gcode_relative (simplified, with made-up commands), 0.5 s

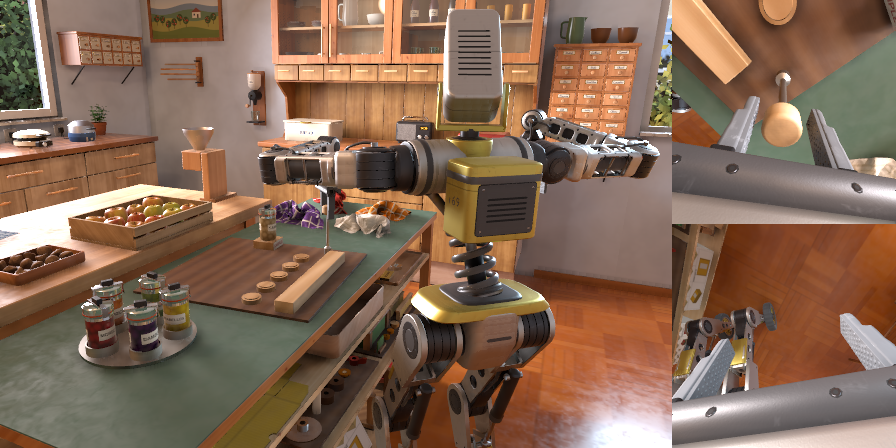R 295 -360 228, 0 0 -100, 0 -100 0, 110. L 500 206 142, 0 0 -100, 100 8 0, 51. Base. Camera -998 619 555, 92 -27 -28, -28 -96 1

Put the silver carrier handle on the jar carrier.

T2 G91 G1 X0.0 Y-0.1 Z-0.5 A0.0 B0.0 C0.0 S20.5
